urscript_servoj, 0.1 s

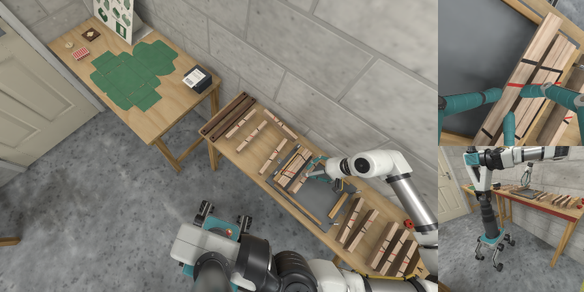R joints 118 80 -114 114 -75 75 146, 440 -276 913, 5 28 -96, 40 87 28, 25, tips 0 -18 201, 18 7 200, -18 8 200. Torso joints 284. Base. Head 20 69. Camera 108 8 1783, 34 13 -93, 34 -94 -1
servoj([2.0584, 1.3912, -1.9892, 1.9899, -1.3088, 1.3159, 2.5449])
rq_move(218)
set_thumb([0.000, -0.018, 0.201])
set_index([0.018, 0.007, 0.200])
set_middle([-0.018, 0.008, 0.200])
set_torso([0.284])
set_base([0.000, 0.000, 0.0000])
set_head([0.3419, 1.1965])

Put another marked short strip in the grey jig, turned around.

servoj([2.0289, 1.3680, -2.0003, 1.9802, -1.3206, 1.2818, 2.5603])
rq_move(240)
set_thumb([0.000, 0.009, 0.192])
set_index([0.008, -0.014, 0.193])
set_middle([-0.007, -0.014, 0.192])
